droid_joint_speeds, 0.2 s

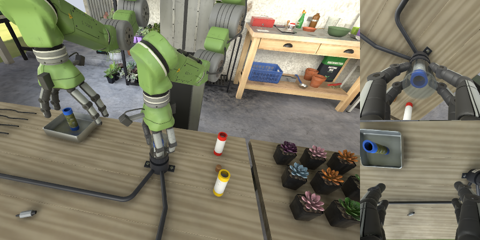R joints 2 -8 69 57 106 163 13, 511 -213 175, 0 0 -100, -2 100 0, 126, tips 19 -74 146, 18 73 147, -18 73 147, -18 -74 146. L joints -22 21 11 85 110 160 171, 515 22 105, 0 0 -100, -78 -63 0, 34, tips 19 24 146, 18 -25 145, -18 -26 146, -18 25 146. Torso joints 747. Base. Camera 842 121 477, -77 -10 -63, -17 98 5

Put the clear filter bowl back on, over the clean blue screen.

[0.00, 0.00, 0.00, 0.00, 0.00, 0.00, 0.00, 0.00, 0.000, 0.000, 0.000, 0.000, 0.000, 0.000, 0.000, 0.000, 0.000, 0.000, 0.000, 0.000, 0.00, -0.06, 0.13, -0.10, 0.05, -0.04, -0.72, 0.85, -0.004, 0.033, 0.022, 0.000, -0.046, 0.039, 0.000, -0.049, 0.042, 0.000, 0.047, 0.038, 0.000, 0.000, 0.000, 0.00]
